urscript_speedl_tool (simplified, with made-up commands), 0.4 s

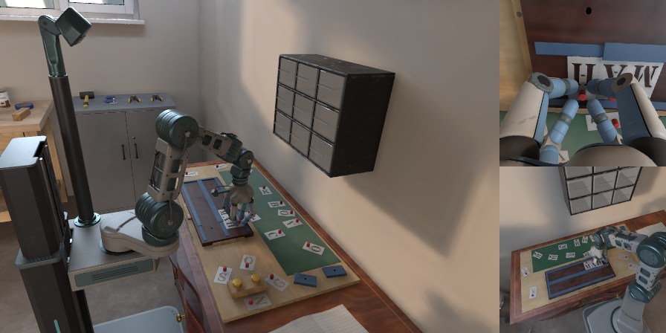R -11 725 1051, 0 100 0, 36 0 93, 25, tips 0 -22 157, 22 0 157, 0 22 157, -23 0 157. Base. Camera 775, 2 43 90, 100 -4 0

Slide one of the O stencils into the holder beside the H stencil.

speedl(in_tool([-0.015, -0.028, -0.051, 0.00, 0.00, 0.15]), a=5)
rq_move(214)
set_thumb([0.000, 0.002, 0.000])
set_index([0.000, 0.000, 0.000])
set_middle([0.000, -0.002, 0.000])
set_ring([0.000, 0.000, 0.000])
set_base([0.000, 0.000, 0.000])
